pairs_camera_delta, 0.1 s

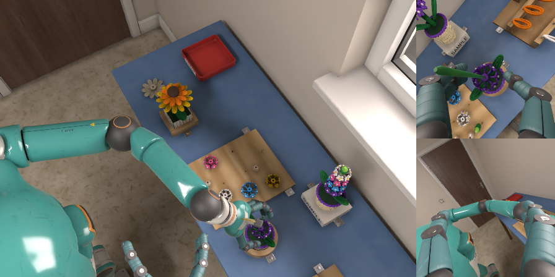R -78 204 800, -22 -82 53, 91 3 42, 126, tips 0 -75 146, 12 74 147, -12 74 147. L 140 239 1119, 63 37 69, -33 92 -20, 65, tips 0 41 145, 12 -40 146, -12 -41 147. Base. Camera 2014, -5 -47 -88

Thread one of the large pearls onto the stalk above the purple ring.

L: position x=-4 y=-6 z=-6 grip=-12 thumb thumb_x=+0 thumb_y=-9 thumb_z=+0 index index_x=+0 index_y=+9 index_z=+0 middle middle_x=+0 middle_y=+8 middle_z=-1 | base forward=+0 left=+0 turn_left=+0.0
